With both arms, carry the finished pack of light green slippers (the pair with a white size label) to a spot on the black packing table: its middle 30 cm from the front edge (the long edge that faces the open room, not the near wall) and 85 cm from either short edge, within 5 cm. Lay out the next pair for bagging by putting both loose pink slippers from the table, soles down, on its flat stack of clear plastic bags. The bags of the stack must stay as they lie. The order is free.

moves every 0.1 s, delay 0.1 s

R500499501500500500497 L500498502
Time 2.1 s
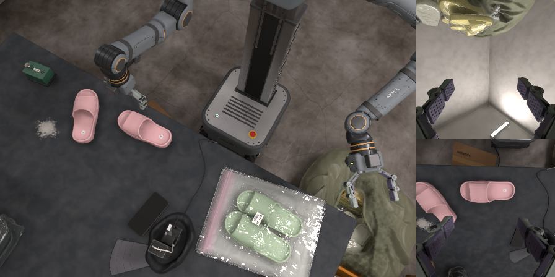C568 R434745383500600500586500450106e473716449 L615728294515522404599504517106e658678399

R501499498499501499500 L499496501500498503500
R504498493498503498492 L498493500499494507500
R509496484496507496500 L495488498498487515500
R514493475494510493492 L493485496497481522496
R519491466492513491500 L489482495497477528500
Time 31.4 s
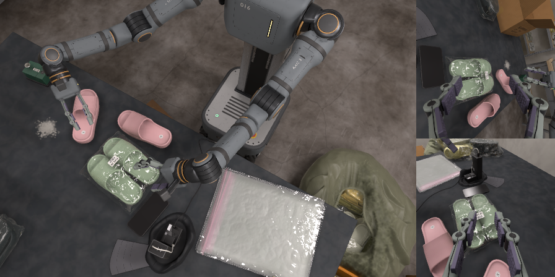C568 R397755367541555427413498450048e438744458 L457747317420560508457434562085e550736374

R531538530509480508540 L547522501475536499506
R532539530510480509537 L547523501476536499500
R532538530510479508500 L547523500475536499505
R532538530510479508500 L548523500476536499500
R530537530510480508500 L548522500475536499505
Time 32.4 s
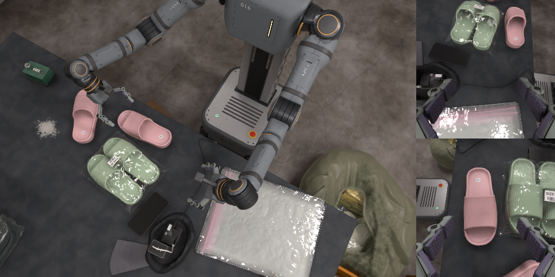C568 R420785389553579469451499413106e445759465 L494766316445578531543495590106e562741369

L509504501
hold
L502498501500500500500
L501498501
hold
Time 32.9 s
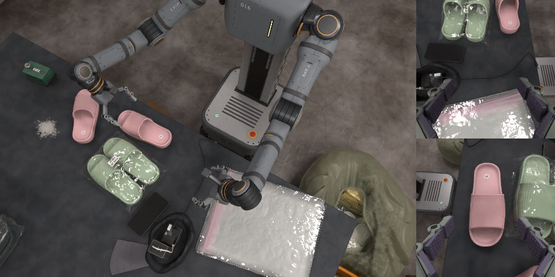C568 R421787391553580472454500411106e445759465 L497767316448580531551499586106e563742369

hold
R501499501
L500499501
hold
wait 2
R502507500
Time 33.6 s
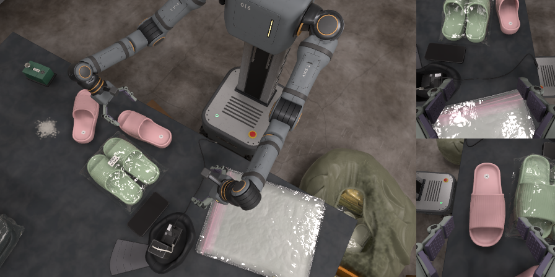C568 R421787391553580472454500411106e445759465 L496767316448580531551499586106e563742369

R503516498
R506528496
R508535494
R512537494
R514534493
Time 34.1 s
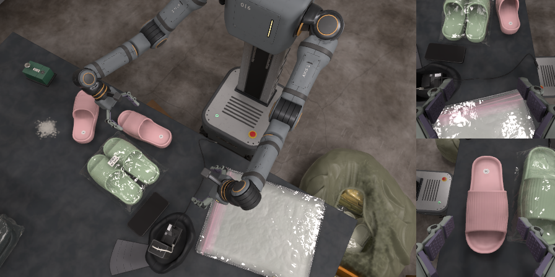C568 R423798389554580472454500411106e448762464 L496767316448580531551499586106e563742369

R513527494
R511519496
R506510498
hold
hold
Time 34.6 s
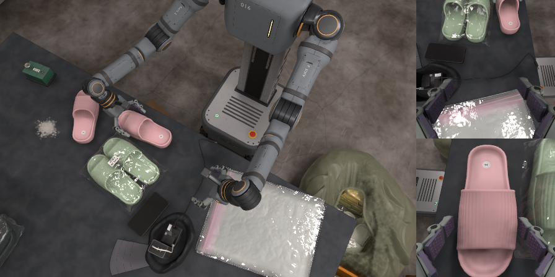C568 R427806387554580472454500411106e452765463 L496767316448580531551499586106e563742369

R501498501500500500460
R501498501500500500460
R501498501500500500460
hold
R501499500500500501460
R502500501500500500460
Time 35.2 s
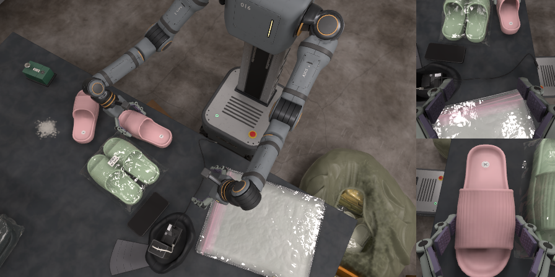C568 R427806387553580472454500411092e452765463 L496767316448580531551499586106e563742369

R502500501500500500490
R502501500500500500490
R502501500500500500490
R502500500500500500490
R501497501500500500490
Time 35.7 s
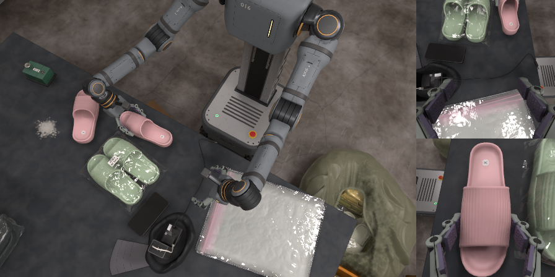C568 R427806387553580472454500411080e452765463 L496767316448580531551499586106e563742369

R501491501500500500490
R501484501500500500490
R500470500500500500490
R501461500500500500490
R501460501500500500490
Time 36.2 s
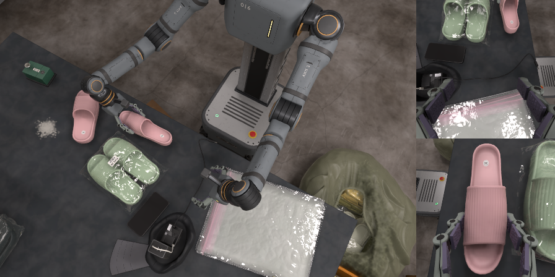C568 R427799387553580472454500411066e450764464 L496767316448580531551499586106e563742369

R501468501500500500490
R500481501500500500490
R501491500500500500490
R501497501500500499490
R502498501500500499490
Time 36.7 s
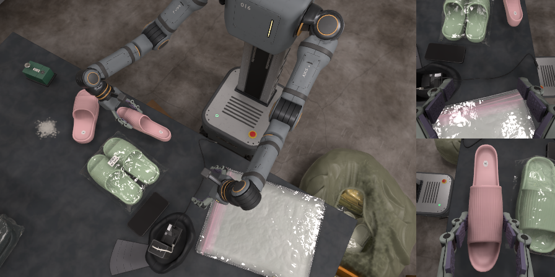C568 R427791387553580472453500411057e449763463 L496767316448580531551499586106e563742369

R501498501499500499490
R501499501499500500490
R501499501500500500490
R502498500500500500490
R504493496
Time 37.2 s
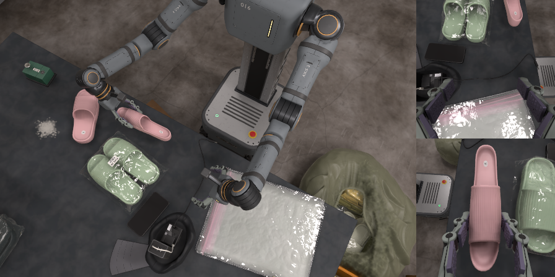C568 R427791387553580472453500411053e449763463 L496767316448580531551499586106e563742369

R508486490
R516478479
R524474467500501500500
R532479455 L502499501
R537486448500502500500
